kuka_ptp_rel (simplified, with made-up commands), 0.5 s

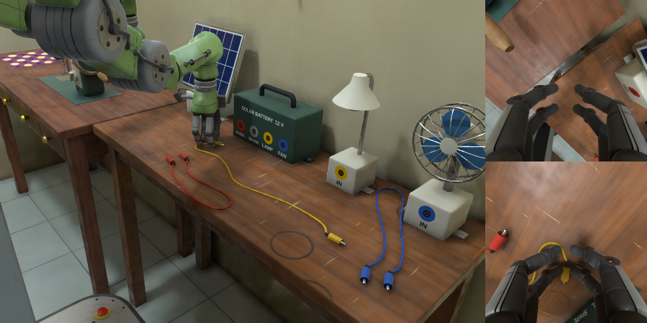R joints -30 6 39 45 144 108 138, 487 34 15, 1 -1 -100, 80 60 0, 12, tips 19 -14 147, 18 13 147, -18 12 147, -18 -13 147. L joints 23 -29 83 50 137 125 -106, 447 355 135, 6 2 -100, 78 -63 3, 24, tips 18 20 147, 18 -20 147, -18 -20 147, -18 20 146. Torso joints 741. Base. Camera -147 -829 522, 59 66 -47, 76 -66 2

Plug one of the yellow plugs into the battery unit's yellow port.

R: PTP_REL {A1 -0.02, A2 -1.17, A3 2.07, A4 1.05, A5 -1.14, A6 2.46, A7 -1.48}
R: GRIP(14.9)
L: PTP_REL {A1 0.05, A2 -0.19, A3 0.08, A4 0.14, A5 0.02, A6 0.00, A7 -0.05}
L: GRIP(24.1)
